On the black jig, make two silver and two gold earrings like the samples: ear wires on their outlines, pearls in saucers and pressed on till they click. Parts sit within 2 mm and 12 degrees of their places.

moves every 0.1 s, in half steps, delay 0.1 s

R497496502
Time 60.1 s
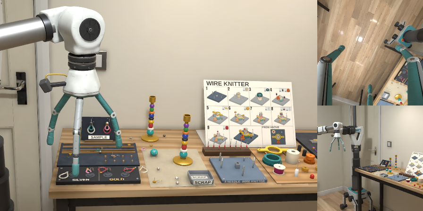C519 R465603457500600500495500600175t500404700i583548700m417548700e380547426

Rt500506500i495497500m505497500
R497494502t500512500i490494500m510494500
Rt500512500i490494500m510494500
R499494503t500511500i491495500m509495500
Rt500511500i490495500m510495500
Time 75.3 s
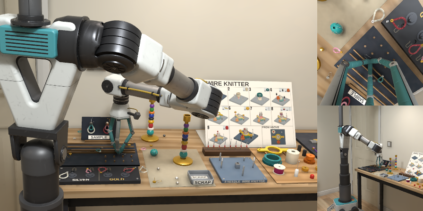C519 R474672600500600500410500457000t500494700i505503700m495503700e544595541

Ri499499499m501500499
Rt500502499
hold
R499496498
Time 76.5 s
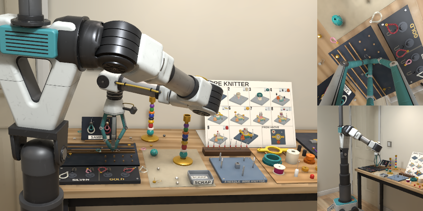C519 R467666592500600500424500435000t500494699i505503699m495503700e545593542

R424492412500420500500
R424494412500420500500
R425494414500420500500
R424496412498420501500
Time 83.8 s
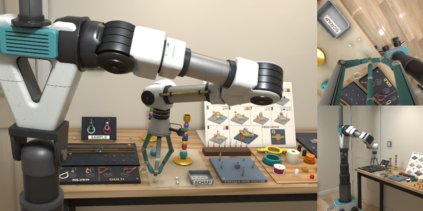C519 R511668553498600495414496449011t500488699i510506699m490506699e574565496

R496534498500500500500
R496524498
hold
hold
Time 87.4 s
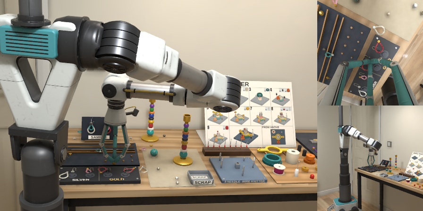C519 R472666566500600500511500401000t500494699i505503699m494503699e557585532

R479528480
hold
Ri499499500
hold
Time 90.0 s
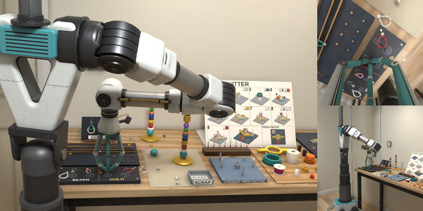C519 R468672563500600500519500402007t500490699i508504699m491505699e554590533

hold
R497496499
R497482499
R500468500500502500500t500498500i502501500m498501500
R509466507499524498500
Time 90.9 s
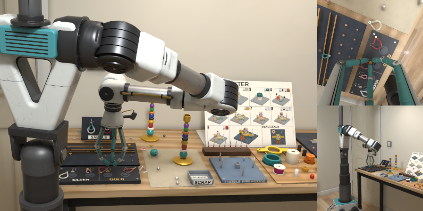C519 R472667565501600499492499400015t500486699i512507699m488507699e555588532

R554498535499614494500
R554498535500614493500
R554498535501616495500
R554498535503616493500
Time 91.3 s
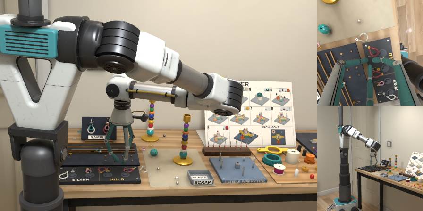C519 R481667571503600498437500423015t500486699i512507699m488507699e558587529

R554498535503616493500
R554498535502616492500
R554498535502614492500
R553498534504610491500
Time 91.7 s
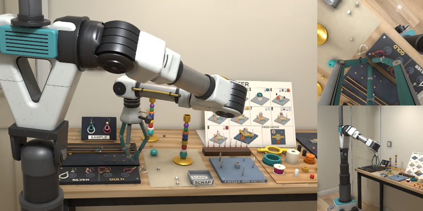C519 R490667577505600496403504475015t500486699i512507699m488507699e559587525

R549502531504602491500
R537514522505580492500
R525526515504554495500
R513526506
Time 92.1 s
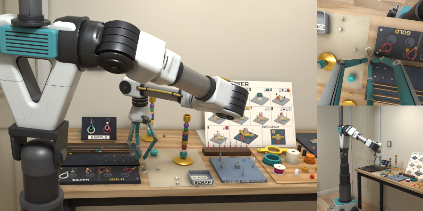C519 R497668581507600495404508527015t500486699i512507699m488507699e560588523

hold
hold
hold
hold
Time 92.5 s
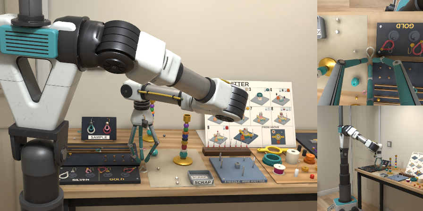C519 R499671582507600496406508534015t500486699i512507699m488507699e559589523

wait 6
R498506497503500498500
R497514495507500496500
R496524493
R497528495
R498522497
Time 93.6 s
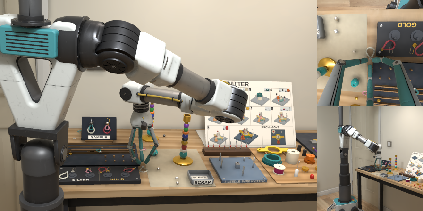C519 R499673582508600498407508535015t500486699i512507699m488507699e559590522

R499512498503500501500
R499504498
Rt500502500i498499500m502499500
Rt500505500i496498500m504498500
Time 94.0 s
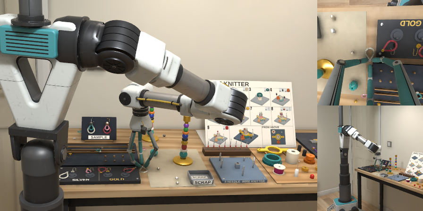C519 R499676582508600499407508535015t500486699i512507699m488507699e559591521

Rm504498500
Rt500505500i496498500m504498500
Rt500505500i496498500m504498500
Rt500505500i496498500m504498500
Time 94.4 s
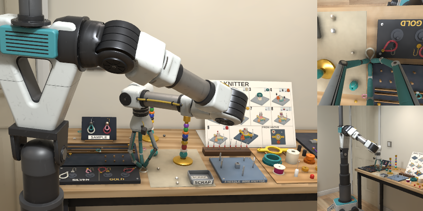C519 R499676582508600499407508535005t500491699i508505699m492505699e559591521

Rt500505500i501500500m504498500
Rt500503499i497498499m503498499
Rt500507497i492495497m508495497
Ri491494497
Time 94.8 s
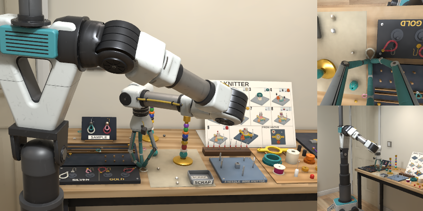C519 R499676582508600499407508535001t500494700i507505700m495504700e559591521

hold
hold
hold
hold
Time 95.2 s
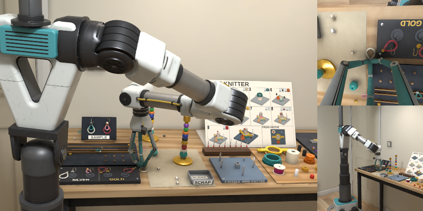C519 R499676582508600499407508535000t500495699i506504700m496503700e559591521

hold
hold
R497484499
R490470499
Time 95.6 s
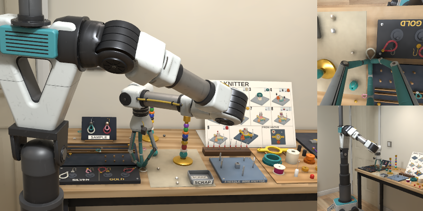C519 R499676582508600499407508535000t500495699i506504700m496503700e559591521

R464458503
R431456506501500502500e479506538
R391458509
R364464511500500504500
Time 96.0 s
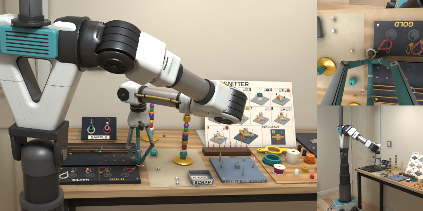C519 R495671582508600500407507535000t500495699i506504700m496503700e558591523

R347472512500500504500
R338478513501500506500
R333486513
R337492511503500505500
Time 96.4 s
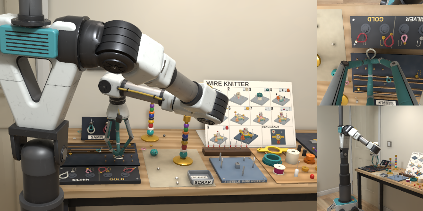C519 R472667584505600500406505535000t500495699i506504700m496503700e546598536

R357510511503500505500
R387528507
R429542503
R463542501
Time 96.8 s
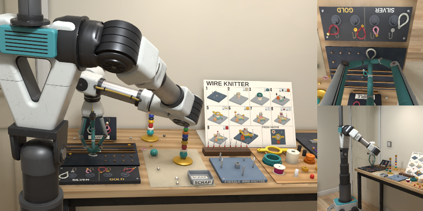C519 R449668586503600501406503535000t500495699i506504700m496503700e529605547

R486530499
hold
Rt500503499i496497498m503498498
Rt500496499i502500499m497501499
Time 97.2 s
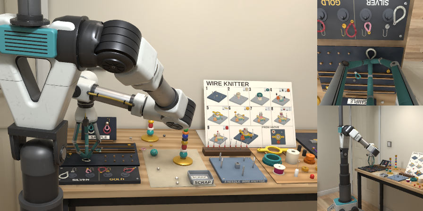C519 R445673587503600501406502535000t500495699i506504700m496503700e525608547

Rt500492500i506502500m493503500
Ri506503500m493504500
hold
Rm498501500
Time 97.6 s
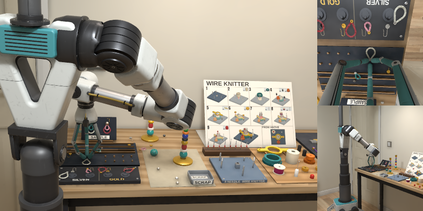C519 R445674587502600501406502535011t500488699i510506699m490506699e525608547

Rt500499500
hold
R497486499
R497474499
R497462499
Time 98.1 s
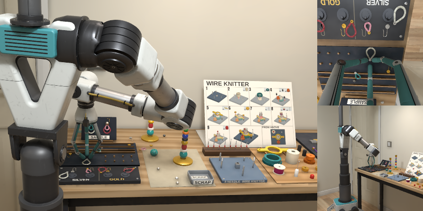C519 R445673587502600501406502535015t500486699i512507699m488507699e525608547

R498462497
R499470498
hold
hold
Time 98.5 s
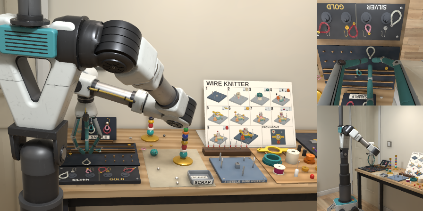C519 R445668587502600501406502535015t500486699i512507699m488507699e526607548

hold
hold
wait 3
R497484499e509486507
R493470500501502502500t500502500i499499500m502499500e509474518
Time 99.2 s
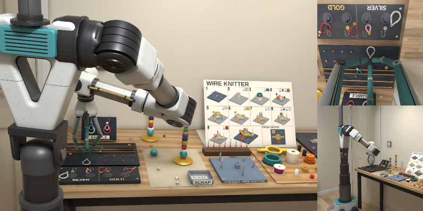C519 R445667587502600501406502535015t500486699i512507699m488507699e526606548

R474466511504508500500t500504499i496498499m504498499e491478528
R448474526509516499500t500502500i499499500m501499500
R416484543514526501500t500503499i497498499m503498499
R394492556519534500500t500499501i501501501m499501501
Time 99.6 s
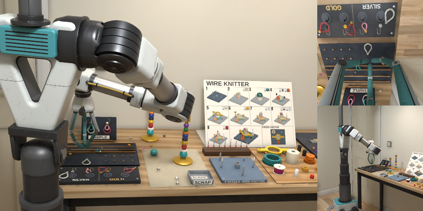C519 R441663589502600504408501539009t500489699i510505699m490505699e524604552

R381496566522538501500
R380498572523540503500
R390500582524544505500
R405500591527546507500
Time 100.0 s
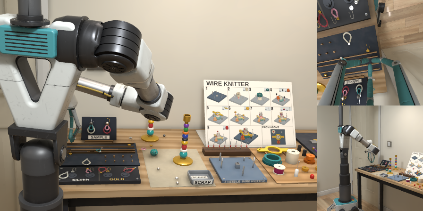C519 R421663602504599515420494560011t500488700i510506700m490506700e502607560

R430502605528546509500
R456502613529546510500
R487502622529544510500e468492512
R512500626529542513500
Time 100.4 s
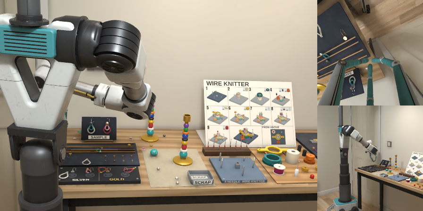C519 R412663618505596527435482574011t500488700i510506700m490506700e493608562

R532500628527540514500
R545502627527540514500
R549504622524536513500
R546510612522532513500
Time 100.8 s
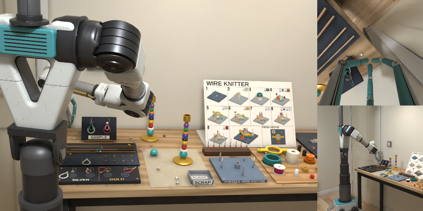C519 R417663639505592539455467583011t500488700i510506700m490506700e491606563

R535522586518524510500e499496503
R523532558e496500500
R511526531
hold
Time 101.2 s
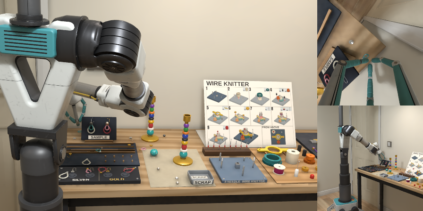C519 R423667653506589545468459585011t500488700i510506700m490506700e490606563

hold
hold
hold
hold
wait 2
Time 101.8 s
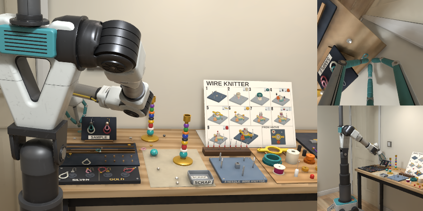C519 R423668654506588546468458585011t500488700i510506700m490506700e490606563

R498514501
R500530504
R501538506
R501536506
R500524504
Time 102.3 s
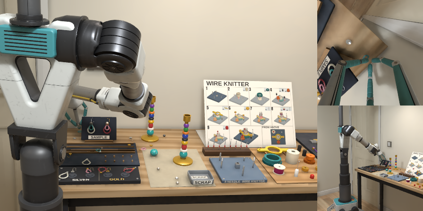C519 R424672655506588546468458585011t500488700i510506700m490506700e489607563

R498514501
R492504491
R483500480
R478498471
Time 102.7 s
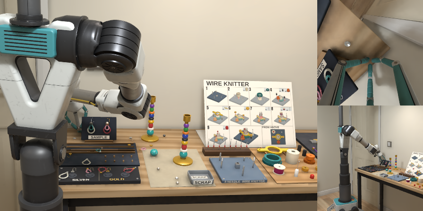C519 R424675655506588546468458585011t500488700i510506700m490506700e488608562

R473498467
R474498464
R473498463
R473498463e494508494
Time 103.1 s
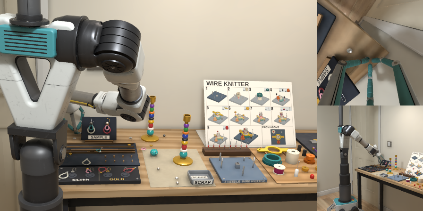C519 R420675651506588546468458585011t500488700i510506700m490506700e488610561

R471498464e492506495
R471498464e492506495
R471498464
R474498464
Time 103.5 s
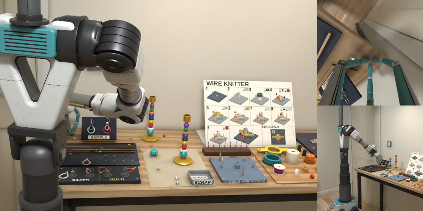C519 R416675645506588546468458585011t500488700i510506700m490506700e487611559

R473498467
R480498475
hold
R494486490
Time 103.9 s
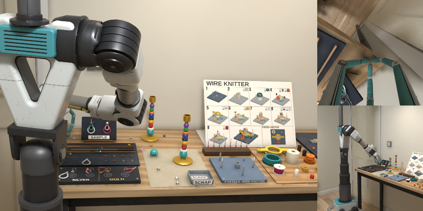C519 R412675640506588546468458585011t500488700i510506700m490506700e485613558

R497474490
R497464490
R498462489
R498470492
